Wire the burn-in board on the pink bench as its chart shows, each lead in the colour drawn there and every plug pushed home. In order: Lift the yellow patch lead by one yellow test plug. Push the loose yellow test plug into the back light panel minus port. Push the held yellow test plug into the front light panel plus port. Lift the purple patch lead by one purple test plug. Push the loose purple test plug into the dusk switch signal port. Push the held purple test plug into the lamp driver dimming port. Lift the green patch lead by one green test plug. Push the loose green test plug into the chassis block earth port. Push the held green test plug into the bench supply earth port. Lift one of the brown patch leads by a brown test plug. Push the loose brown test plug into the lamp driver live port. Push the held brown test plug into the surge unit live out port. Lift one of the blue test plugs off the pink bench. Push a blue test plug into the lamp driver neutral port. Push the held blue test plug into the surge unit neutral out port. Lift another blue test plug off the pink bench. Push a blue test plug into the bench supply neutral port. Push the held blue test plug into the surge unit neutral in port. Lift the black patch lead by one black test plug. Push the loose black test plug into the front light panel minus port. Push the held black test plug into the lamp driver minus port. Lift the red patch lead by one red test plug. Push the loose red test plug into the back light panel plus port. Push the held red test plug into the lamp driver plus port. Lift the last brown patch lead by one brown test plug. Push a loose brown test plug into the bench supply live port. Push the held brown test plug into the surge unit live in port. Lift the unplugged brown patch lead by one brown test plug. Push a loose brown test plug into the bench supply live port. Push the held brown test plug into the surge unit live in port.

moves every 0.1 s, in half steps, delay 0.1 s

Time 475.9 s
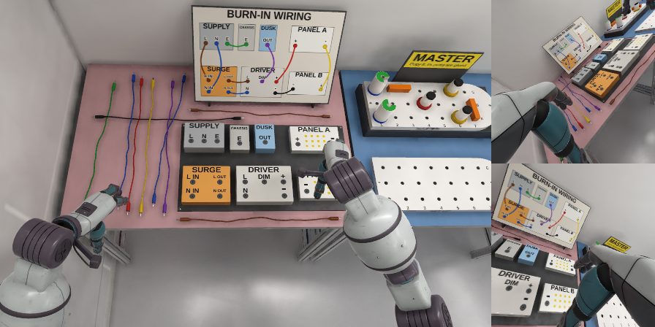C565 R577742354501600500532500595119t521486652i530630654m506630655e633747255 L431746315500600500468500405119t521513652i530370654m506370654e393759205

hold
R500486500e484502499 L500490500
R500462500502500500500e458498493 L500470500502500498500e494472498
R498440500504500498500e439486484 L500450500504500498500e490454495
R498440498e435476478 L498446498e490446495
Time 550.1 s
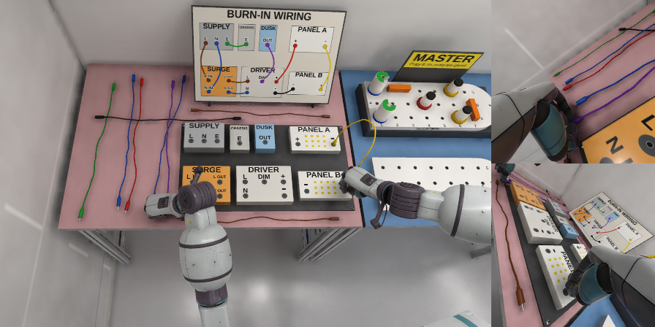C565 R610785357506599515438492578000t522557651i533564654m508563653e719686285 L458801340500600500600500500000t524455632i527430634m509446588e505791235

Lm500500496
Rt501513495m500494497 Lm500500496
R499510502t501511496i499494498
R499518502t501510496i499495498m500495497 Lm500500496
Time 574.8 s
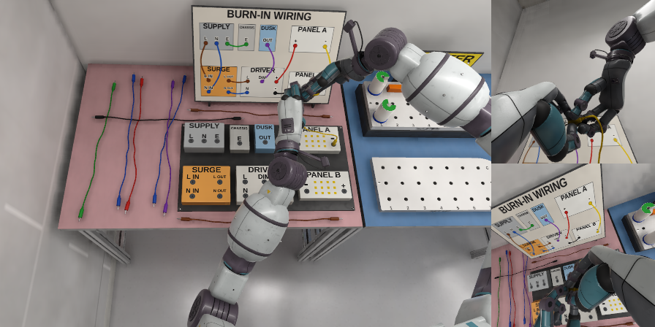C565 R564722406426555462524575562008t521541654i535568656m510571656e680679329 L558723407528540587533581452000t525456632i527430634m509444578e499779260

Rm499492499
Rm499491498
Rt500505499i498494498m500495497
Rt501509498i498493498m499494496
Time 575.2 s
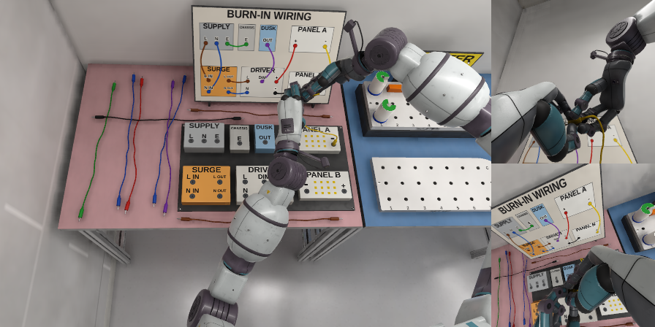C565 R564722407426555462524575562007t521539654i535565656m509568657e680679329 L558723407528540587533581452000t525456632i527430634m509444578e499779260

Rt501512497i498491497m499492495
Rm499492496
hold
Rt501506499i498497499m499497498
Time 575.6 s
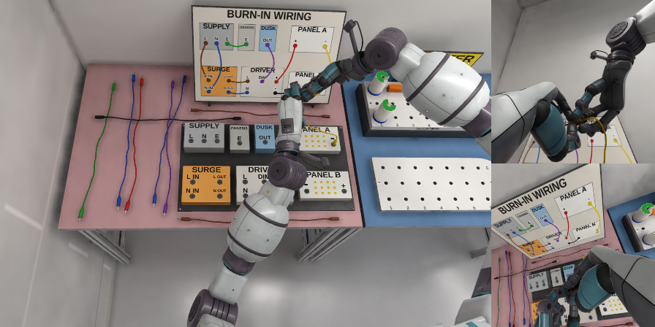C565 R564722407426555462524575562002t521543653i535563655m509567656e680679329 L558723407528540587533581452000t525456632i528431634m509444578e499779260

Rt500498499i500507500m500506499
Rt500492500i500515500m500510500
Rt500490501i500514500m500511500
Rt500492501i498515499m500512499 Lt501489496i502511495
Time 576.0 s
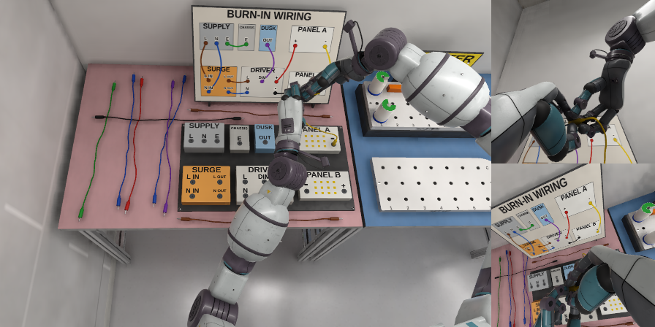C565 R564722406426555462524575562016t521538653i535574655m509575655e680679329 L558723407528540587533581452000t525456632i527431634m509444578e499779260

Rt500497500i499506499m500506499
Ri499502499
Rm500499500
hold
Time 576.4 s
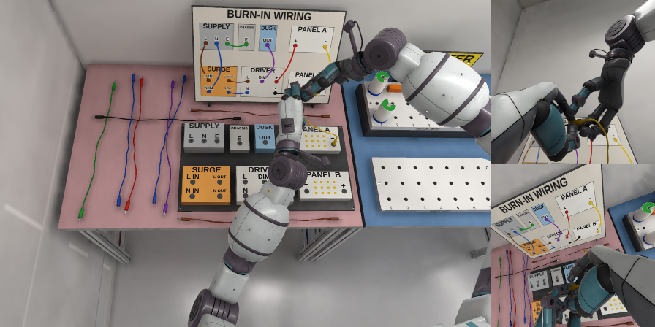C565 R564722406426555462524575562029t521534653i534583655m509583654e680679329 L558723407528540587533581452000t524456633i527431635m509444578e500779260

hold
hold
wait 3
R505490504
R514478509499500502500
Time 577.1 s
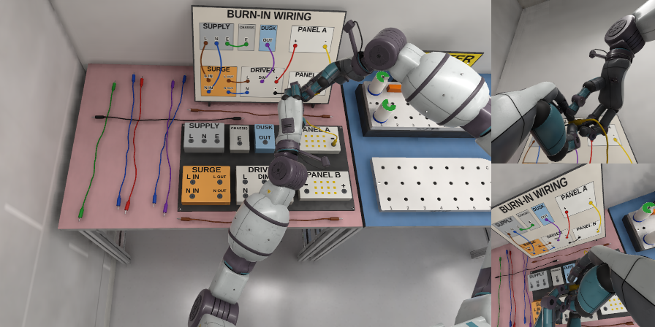C565 R564722406426555462524575562028t521534653i533583655m509582654e680679329 L558723407528540587533581452000t524456633i527431635m509444578e500779260

R523462517500500504500e508484496
R528456521500500504500
R527456519500500504500
R519468513
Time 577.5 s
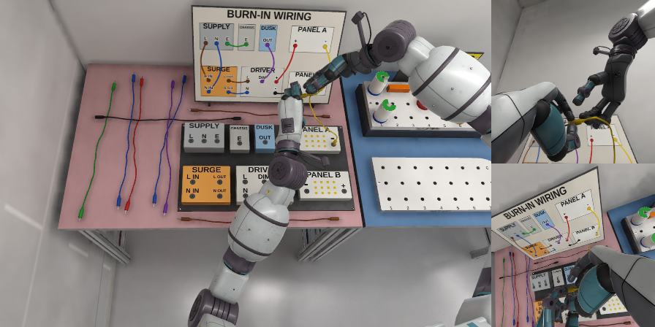C565 R568716409424553462522576562028t521534653i533583655m509582654e681677328 L558723407528540587533581452000t524456633i527431635m509444578e500779260

R510482508501500503500
hold
hold
hold
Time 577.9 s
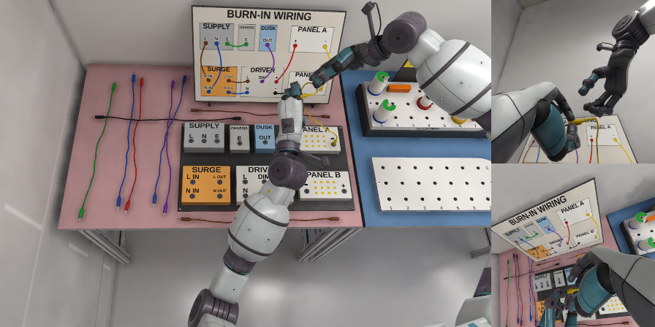C565 R570711411424552462521576562028t521534653i533583655m509582654e681676328 L558723407528540587533581452000t524456633i527431635m509444578e500779260

hold
hold
hold
hold
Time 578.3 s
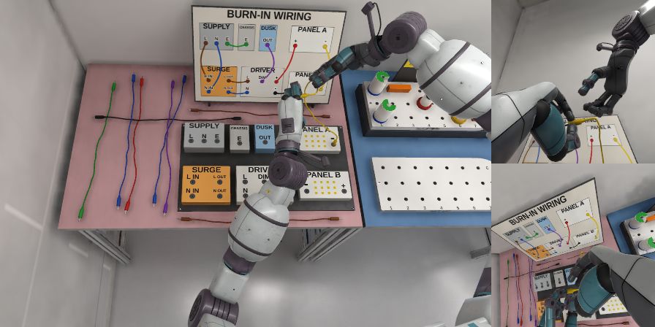C565 R570711411424552462521576562028t521534653i533583655m509582654e681676328 L558723407528540587533581452000t524456633i527431635m509444578e500779260

hold
hold
hold
R500504500
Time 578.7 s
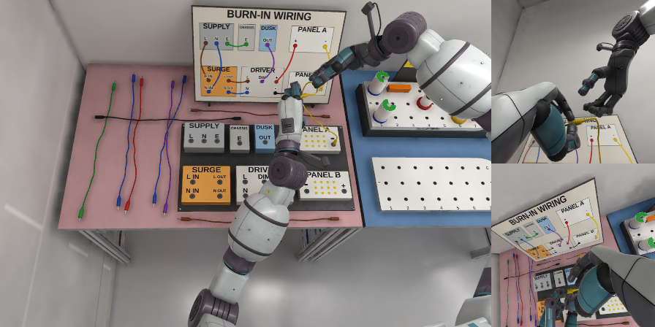C565 R570711411424552462521576562028t521534653i533583655m509582654e681676328 L558723407528540587533581452000t524456633i527431635m509444578e500779260

R497520497500504504500
R491536490504510508500
R486548486505512510500
R482544485505508508500
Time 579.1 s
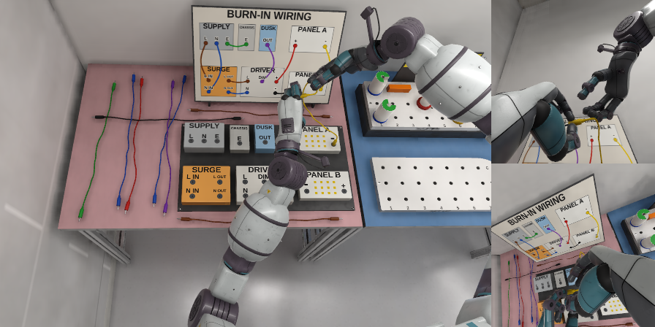C565 R569715410421551465521576562028t521534653i533583655m509582654e683678326 L558723407528540587533581452000t524456633i527431635m509444578e500779260

R478538483502504505500
R478528485e501504498
R484516492499502502500
hold
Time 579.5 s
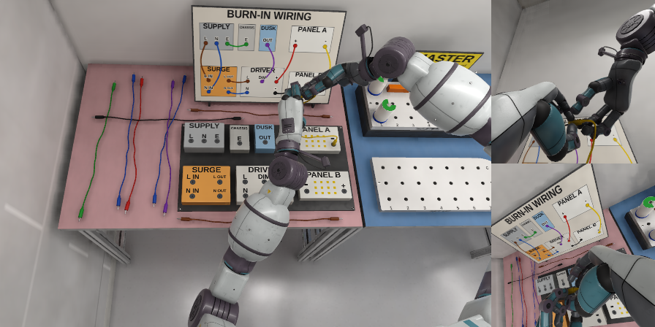C565 R565722407418548469520575563028t521534653i533583655m509582654e685682325 L558723407528540587533581452000t524456633i527431635m509444578e500779260

hold
Rt500501500i500498500m500499500
Rt500504500i500495500m500496500
Rm500496500
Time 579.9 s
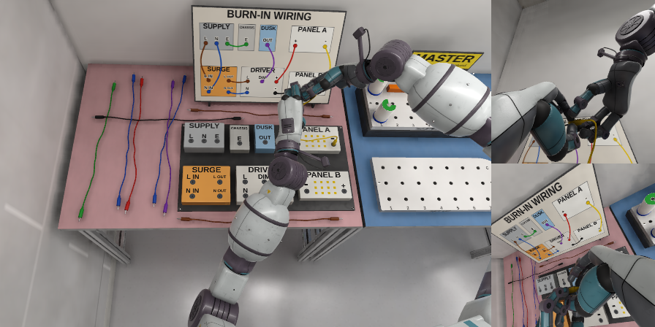C565 R564723407418547469520575563028t521534653i533582655m509582654e685682325 L558723407528540587533581452000t524456633i527431635m509444578e500779260

Rt500503500i500495500m500496500
Rt500503500i500495500m500495500
Rt500503500i500495500
Rt500503500i500495500m500495500
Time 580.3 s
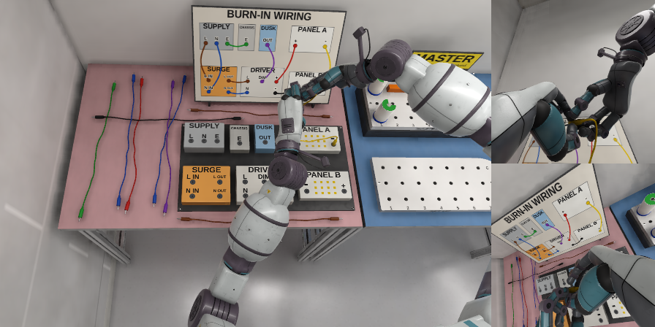C565 R564723407418547469520575563018t522538653i534576655m509577654e685682325 L558723407528540587533581452000t524456633i527431635m509444578e500779260

Rt500504500i500495500m500495500
Rt500504500i500495500m500495500
Rt500504500i500494500m500495500
Rt500505500i500494500m500498500
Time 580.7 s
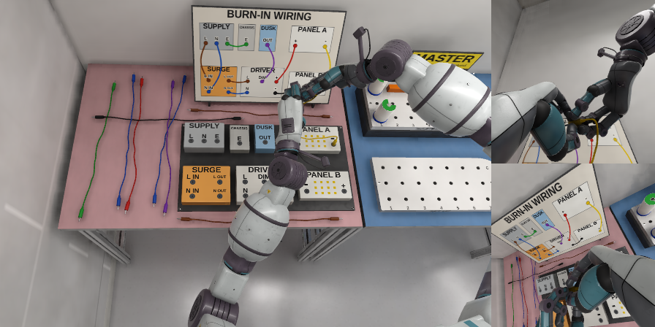C565 R564723407418547469520575563009t522541653i534569655m509571655e685682325 L558723407528540587533581452000t524456633i527431635m509444578e500779260

Rt500506500i500494500m500500499
Rt500507500i500494499
Rt500504499i499496498m499497499
Rt501508498i498494498m499494499
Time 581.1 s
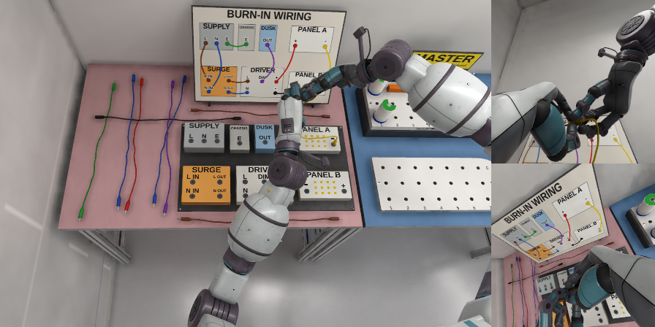C565 R564723407418547469520575563005t521543654i535566656m510571654e685682325 L558723407528540587533581452000t524456633i527431635m509444578e499779260

Rt501512496i498492497m499493498
Rm500493498
hold
hold
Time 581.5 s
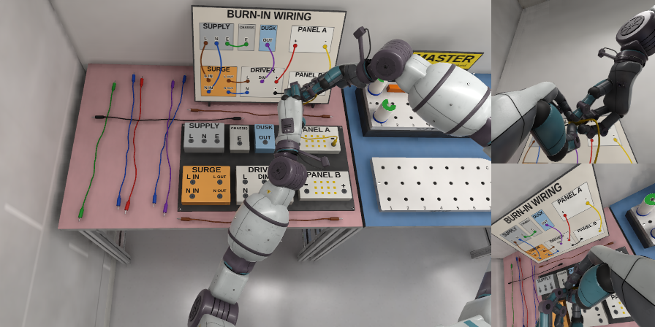C565 R564723407418548469520575563002t521544654i535564655m509569655e685682325 L558723407528540587533581452000t524456633i527431635m509444578e499779260

hold
hold
hold
Lt503491496i502509494
Lt501496499i501504498
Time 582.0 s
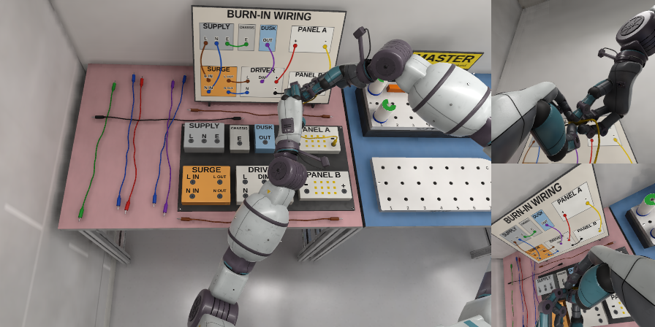C565 R564723407418548469520575563002t521544654i535564655m509568655e685682325 L558723407528540587533581452000t524456633i527431635m509444578e499779260

Lt500501500i500500501
Li500499500
Lt500501500
Lt500501500i499499500
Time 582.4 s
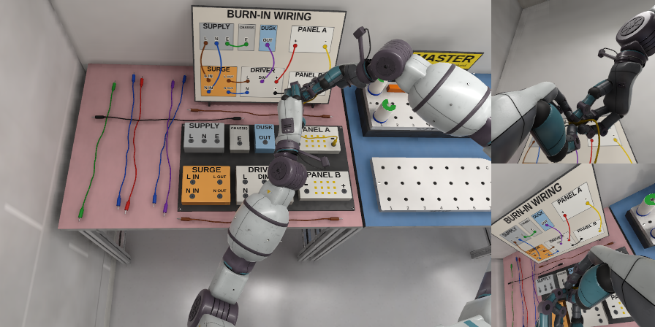C565 R564723407418548469520575563001t521545654i535564655m509568655e685682325 L558723407528540587533581452000t524457633i528430635m509444578e499779260

Lt500503500i499497500
Lt501507501i499492500m500501503
Lt501510502i499488500m500502508
Lt501510502i498488501m500502509
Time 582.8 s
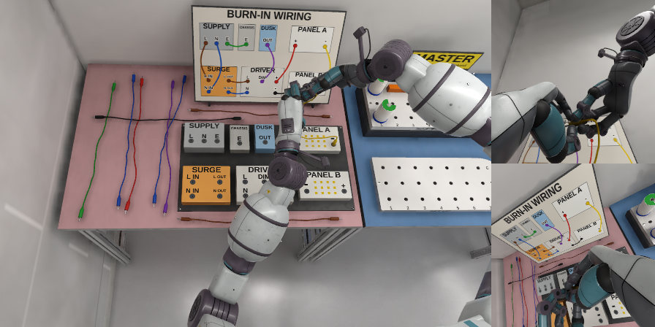C565 R564723407418548469520575563000t521546653i535563655m509568655e685682325 L558723407528540587533581452005t524461633i527426634m509445580e499779260

Lt501508500i499492501m500501509
Li500500501m500500506
Li501503500m500499504
Lt500501500i500504500
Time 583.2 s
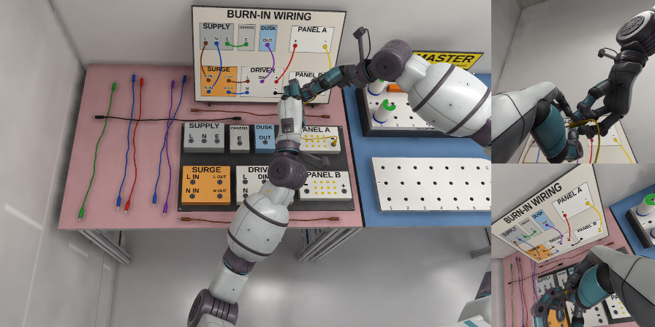C565 R564723407418548469520575563000t521546653i534562654m509569655e685682325 L558723407528540587533581452016t524468632i526417636m509446591e499779260

Lm500500501
Lt501499500
Lt501499500m500500501
Lt501499500
Lt501499500
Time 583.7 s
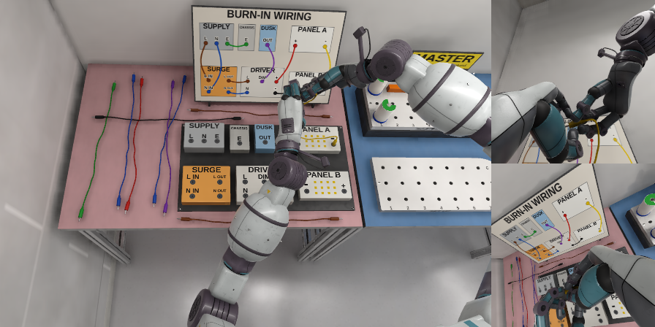C565 R564723407418548469520575563000t521546653i534562654m509569655e685682325 L558723407528540587533581452014t524467632i526420635m509446592e499779260

Lt501498501
hold
hold
Lt500500502
hold
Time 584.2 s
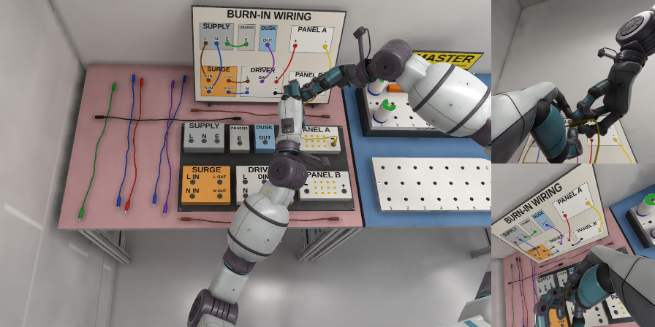C565 R564723407418548469520575563000t521546653i534562654m509569655e685682325 L558723407528540587533581452012t524465632i526420635m509446593e499779260

hold
hold
L499502502
L485504494
R499500497 L464506487
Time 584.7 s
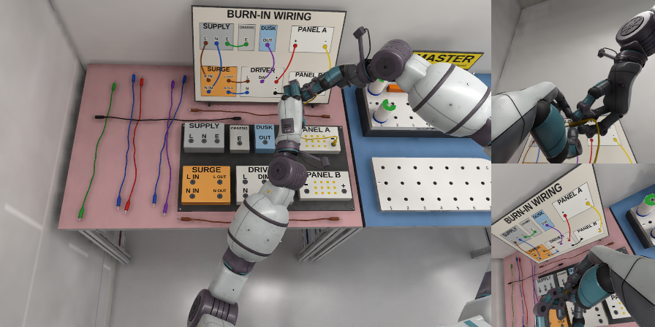C565 R564723407418548469520575563000t521546653i534562654m510569655e685682325 L558723407528540587533581452011t524465633i526420635m509446593e499779260

R515500495503496497500 L438512471496494499500e443506475
R532500488508492495500 L419514455491490497500t500499500e402494477
R542508473518480487500 L406520437481480493500e373480481
R543520454527468480500 L400522425473468488500e397480479
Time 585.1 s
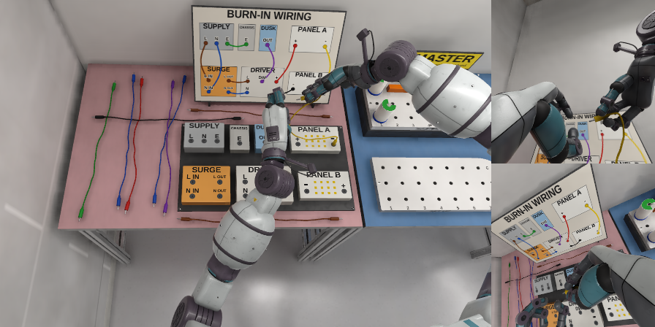C565 R568723406420551468519572567000t521546653i534562654m509568655e687681323 L544726400524544587537579450012t524465634i526420635m509446593e488780255

R540530444532462476500 L398526418465462485500e449498470
R539534442535460475500 L401530416461460485500e490514464
R539534442535460475500 L401530416461460485500e509518469
R538532444535458475500 L398528418462460486500e513516475
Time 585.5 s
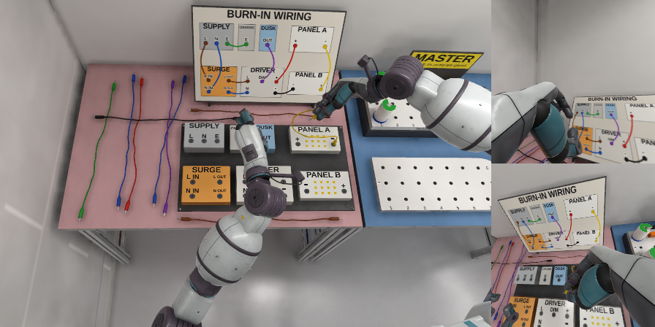C565 R577730394440571463510552585000t521546653i534562654m509568655e695680317 L523733383509561579557561445011t524464634i526420635m509446593e474779249

R537534441534458476500 L396530419461458485500e514512484
R537536441534460476500 L395532421460458487500e516508491
R537534439535460475500 L395530421460458487500e513504499
R538538437533460474500 L398536419460458487500e509504499
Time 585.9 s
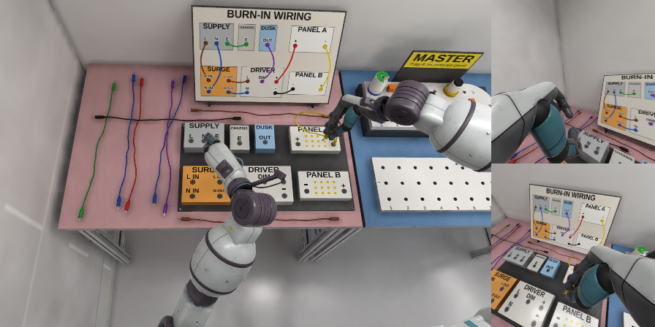C565 R586737383464588470491529595000t521546653i534562654m509568655e703680309 L501739367498579562577541451011t524464634i526420635m509446593e476782243

R538538437533460474500 L399544422459458485500e506504502
R538534437534460476500 L402552425459458485500e504502501
R536536439532462478500 L408562432460460487500t500499500e510504497
R534536442532464478500 L418566440462462488500e566520495
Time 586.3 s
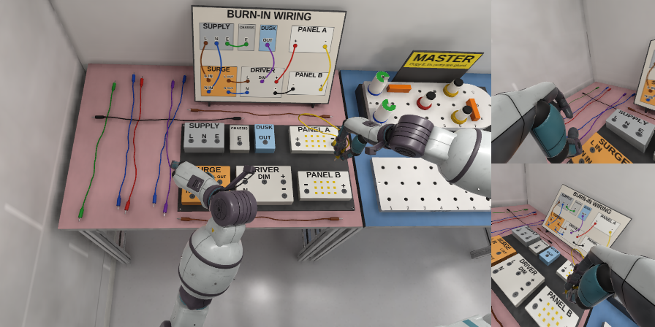C565 R595746370488598486467509594000t521546653i534561654m509568655e711680299 L481750350494592538592520466011t524464634i526420635m509446593e477783241

R535544445530464477500 L422576446464462489500e627532496
R539558446530464477500 L427590445462462486500e649528500
R541572453527468480500 L436602449464464489500e612518497
R537580464523472485500 L447602459470470493500e558510487
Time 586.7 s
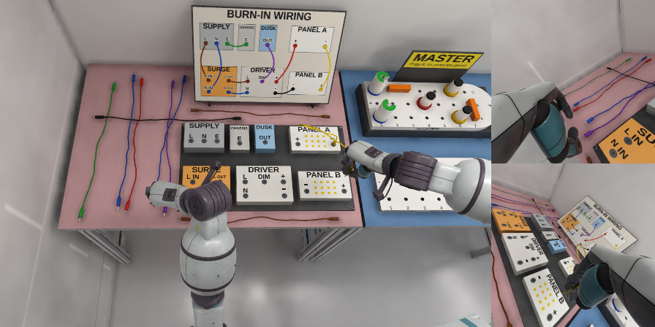C565 R603755360505600507444497583000t521546653i534561654m509568655e717681288 L465766337498599513599504488010t524464634i526420635m509446593e497788240

R527584480515480488500 L459602472480480497500e522512474
R519580494508490495500 L474596484487488500500e511512466
R514572503503496497500 L488584491494494500500e511512464
R511558506 L497562497
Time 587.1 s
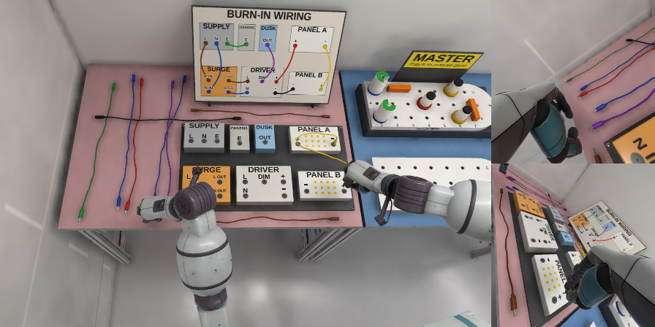C565 R608772357510598518434493575000t521546653i534561654m509568655e720684283 L458786332500600500600500500010t524464634i526420635m509446593e505790236

R507538505 L501540498
R504518501
hold
L500500500
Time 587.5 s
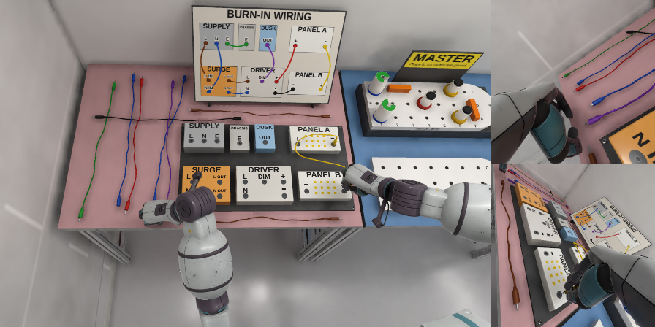C565 R610778358511598518434493575000t521546653i534561654m509568655e719686284 L458793332500600500600500501010t524464634i526420635m509446593e506792232

hold
hold
hold
R498510495508500496500 L500516500500506500500
